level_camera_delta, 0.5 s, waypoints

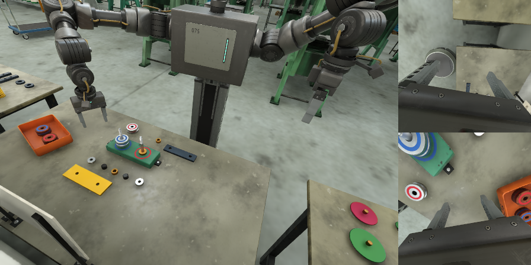R -389 530 640, -1 100 -1, -81 -1 -59, 72. L 348 274 460, 0 100 0, -54 0 -84, 110. Base. Camera 612, 6 65 76, 100 -10 0

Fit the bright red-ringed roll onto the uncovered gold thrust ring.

R638524549501500499500 L500500500 B500500500
